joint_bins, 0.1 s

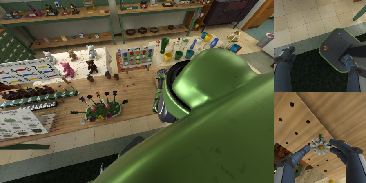R joints 54 18 75 -40 -94 -79, 329 -681 964, 4 -10 -99, 91 42 0, 50, tips 0 -35 145, 12 32 147, -12 33 146. L joints 67 -13 54 1 -87 -40, 159 230 707, 30 -34 -89, -78 -62 -3, 126, tips 0 75 145, 12 -74 147, -12 -74 147. Torso joints 816. Base. Head -42 57. Camera 99 -63 1811, 40 -35 -85, -67 -75 0

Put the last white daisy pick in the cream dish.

128 128 132 128 125 126 69 128 128 128 128 128 128 128 128 128 128 128 128 128 128 128 255 128 128 128 128 128 128 128 128 128 128 128 128 128 128 128
